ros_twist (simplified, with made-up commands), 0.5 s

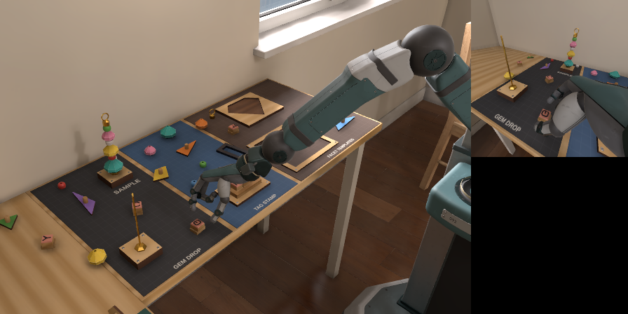R 560 -452 63, 57 8 -82, 13 -99 0, 30, tips 15 15 124, 15 78 125, 7 43 74. Base. Camera 1087 173 784, -58 -58 -57, -71 70 1

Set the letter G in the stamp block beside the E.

twist: {linear: {x: 0.010, y: -0.025, z: -0.065}, angular: {x: 0.01, y: -0.02, z: -0.03}}
gripper: {position: 0.019}
thumb: {thumb_x: 0.000, thumb_y: 0.010, thumb_z: 0.000}
index: {index_x: 0.000, index_y: -0.011, index_z: 0.000}
middle: {middle_x: 0.000, middle_y: 0.000, middle_z: 0.000}
cmd_vel: {linear: {x: 0.000, y: 0.000}, angular: {z: 0.000}}
